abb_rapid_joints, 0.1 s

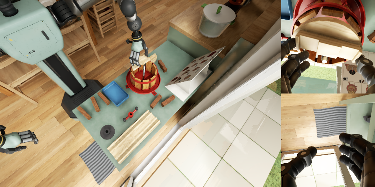R joints 124 60 -127 104 -75 18 42, 503 -366 165, 1 10 -99, 0 99 10, 40, tips 0 -30 145, 23 28 147, 0 28 147, -23 28 146. L joints 136 64 -129 101 -76 11 40, 556 426 248, 27 -2 -96, -8 100 -4, 82, tips 0 57 145, 23 -59 146, 0 -42 147, -23 -42 147. Torso joints 657. Base. Camera 965 5 912, -31 33 -89, 70 72 2
T_ROB_R: MoveAbsJ [123.9,60.1,-126.8,104.1,-75.2,18.1,41.5], vmax, fine, tool0;
T_ROB_R: g_MoveTo 39.9;
T_ROB_R: Set_thumb [0.0,-29.6,144.9];
T_ROB_R: Set_index [23.0,27.9,146.7];
T_ROB_R: Set_middle [0.0,27.9,146.7];
T_ROB_R: Set_ring [-23.0,28.0,146.4];
T_ROB_L: MoveAbsJ [136.2,63.9,-128.9,101.3,-76.1,11.4,39.6], vmax, fine, tool0;
T_ROB_L: g_MoveTo 81.6;
T_ROB_L: Set_thumb [0.0,57.3,145.2];
T_ROB_L: Set_index [23.0,-58.8,145.9];
T_ROB_L: Set_middle [0.0,-42.0,146.8];
T_ROB_L: Set_ring [-23.0,-41.8,146.7];
Set_torso [656.7];
Set_base [0.0,0.0,0.0];

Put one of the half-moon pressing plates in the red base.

T_ROB_R: MoveAbsJ [124.0,60.1,-126.8,104.2,-75.2,18.1,41.5], vmax, fine, tool0;
T_ROB_R: g_MoveTo 39.8;
T_ROB_R: Set_thumb [0.0,-29.6,144.4];
T_ROB_R: Set_index [23.0,27.5,146.6];
T_ROB_R: Set_middle [0.0,27.5,146.7];
T_ROB_R: Set_ring [-23.0,27.6,146.3];
T_ROB_L: MoveAbsJ [133.7,65.8,-128.0,103.1,-74.4,8.4,44.3], vmax, fine, tool0;
T_ROB_L: g_MoveTo 66.9;
T_ROB_L: Set_thumb [0.0,44.6,146.1];
T_ROB_L: Set_index [23.0,-42.8,147.1];
T_ROB_L: Set_middle [0.0,-41.6,146.8];
T_ROB_L: Set_ring [-23.0,-42.1,146.7];
Set_base [-0.1,-0.1,0.0];
